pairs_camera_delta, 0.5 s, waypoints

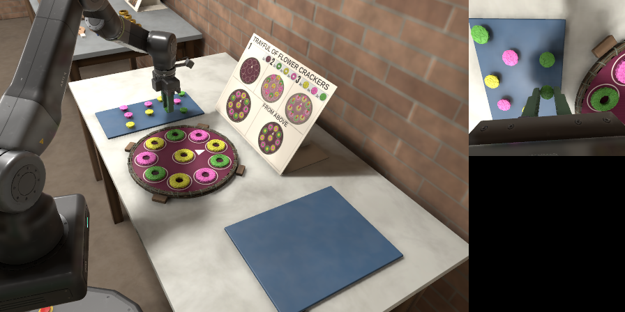R -229 -172 1284, -4 77 63, 58 53 -61, 25. Base. Camera 739, 4 -77 -63

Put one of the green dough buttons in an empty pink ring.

position x=+46 y=+29 z=-98 rotation rx=-0.1 ry=+0.0 rz=+0.0 grip=-1 | base forward=+0 left=+0 turn_left=+0.0
